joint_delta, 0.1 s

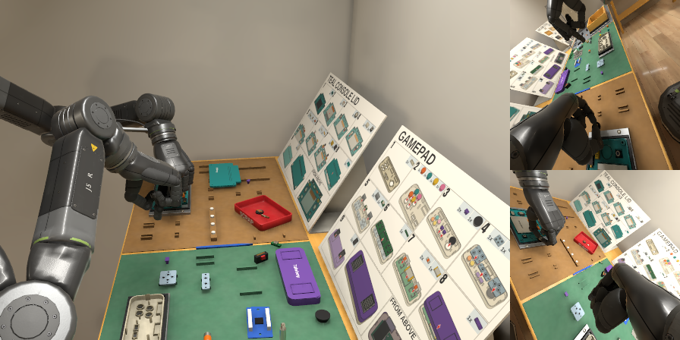R joints 38 40 -38 137 37 -101 48, 376 -148 131, 0 0 -100, 98 22 0, 0, tips 21 44 80, 17 47 124, 6 43 74, -10 40 66, -22 38 60. L joints 43 29 -45 98 72 -77 -36, 438 68 39, 0 -1 -100, -13 99 -1, 1, tips 18 -35 106, 18 -57 108, 6 -45 63, -10 -43 56, -22 -42 51. Torso joints 333. Base. Camera 279 -889 538, 33 85 -41, 93 -36 -1

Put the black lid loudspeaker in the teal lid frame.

Rt501501500i500500500m500500500r500500500l500500500 L489531515479535500436499t500495498i501505498m500501500r500500500l500500500 B500500500
